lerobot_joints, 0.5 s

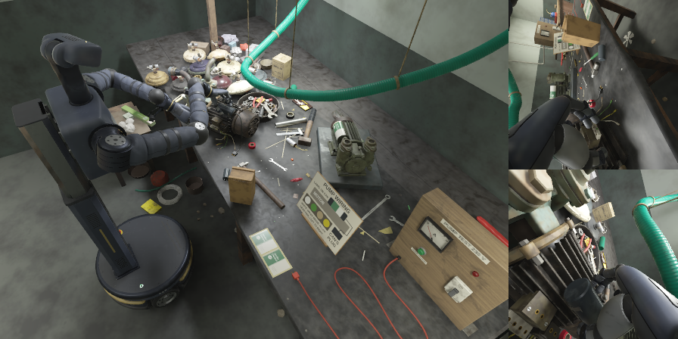R joints 71 -5 -75 66 21 -81 32, 651 83 939, 24 -41 -88, 89 45 4, 58, tips 15 11 124, 24 86 125, 7 82 125, -10 41 66, -21 40 59. L joints 47 56 -70 128 32 -48 -12, 485 129 891, 61 13 -78, -21 98 0, 40, tips 15 -19 124, 24 -74 125, 6 -74 125, -10 -40 66, -21 -39 59. Torso joints 690. Base. Camera 34 -1117 1932, 37 57 -73, 83 -55 0
{"right_j1.pos": 71.0, "right_j2.pos": -5.5, "right_j3.pos": -75.4, "right_j4.pos": 65.5, "right_j5.pos": 21.3, "right_j6.pos": -80.9, "right_j7.pos": 32.2, "right_grip.pos": 60, "right_thumb_x.pos": 15.1, "right_thumb_y.pos": 11.2, "right_thumb_z.pos": 124.2, "right_index_x.pos": 24.2, "right_index_y.pos": 86.1, "right_index_z.pos": 125.4, "right_middle_x.pos": 6.6, "right_middle_y.pos": 82.4, "right_middle_z.pos": 124.8, "right_ring_x.pos": -10.2, "right_ring_y.pos": 40.6, "right_ring_z.pos": 65.7, "right_little_x.pos": -21.3, "right_little_y.pos": 39.6, "right_little_z.pos": 58.8, "left_j1.pos": 46.9, "left_j2.pos": 56.1, "left_j3.pos": -69.7, "left_j4.pos": 127.7, "left_j5.pos": 31.6, "left_j6.pos": -47.5, "left_j7.pos": -12.4, "left_grip.pos": 41, "left_thumb_x.pos": 15.1, "left_thumb_y.pos": -19.2, "left_thumb_z.pos": 124.1, "left_index_x.pos": 23.8, "left_index_y.pos": -73.9, "left_index_z.pos": 125.1, "left_middle_x.pos": 6.1, "left_middle_y.pos": -74.2, "left_middle_z.pos": 124.8, "left_ring_x.pos": -9.7, "left_ring_y.pos": -40.2, "left_ring_z.pos": 66.3, "left_little_x.pos": -20.9, "left_little_y.pos": -39.4, "left_little_z.pos": 59.2, "t1.pos": 689.8, "forward.pos": 0.0, "left.pos": 0.0, "turn_left.pos": 0.0}

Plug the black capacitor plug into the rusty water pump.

{"right_j1.pos": 76.9, "right_j2.pos": 3.8, "right_j3.pos": -79.0, "right_j4.pos": 77.0, "right_j5.pos": 34.3, "right_j6.pos": -73.9, "right_j7.pos": 23.1, "right_grip.pos": 59, "right_thumb_x.pos": 15.1, "right_thumb_y.pos": 10.9, "right_thumb_z.pos": 124.3, "right_index_x.pos": 24.3, "right_index_y.pos": 83.0, "right_index_z.pos": 125.3, "right_middle_x.pos": 6.6, "right_middle_y.pos": 82.6, "right_middle_z.pos": 124.8, "right_ring_x.pos": -10.2, "right_ring_y.pos": 40.5, "right_ring_z.pos": 65.3, "right_little_x.pos": -21.1, "right_little_y.pos": 39.1, "right_little_z.pos": 59.4, "left_j1.pos": 46.9, "left_j2.pos": 56.2, "left_j3.pos": -69.6, "left_j4.pos": 127.7, "left_j5.pos": 31.7, "left_j6.pos": -47.4, "left_j7.pos": -12.4, "left_grip.pos": 42, "left_thumb_x.pos": 15.3, "left_thumb_y.pos": -19.7, "left_thumb_z.pos": 124.2, "left_index_x.pos": 23.8, "left_index_y.pos": -74.1, "left_index_z.pos": 125.1, "left_middle_x.pos": 6.1, "left_middle_y.pos": -74.4, "left_middle_z.pos": 124.8, "left_ring_x.pos": -9.7, "left_ring_y.pos": -40.3, "left_ring_z.pos": 66.5, "left_little_x.pos": -21.5, "left_little_y.pos": -39.3, "left_little_z.pos": 59.0, "t1.pos": 689.7, "forward.pos": 0.0, "left.pos": 0.0, "turn_left.pos": 0.0}
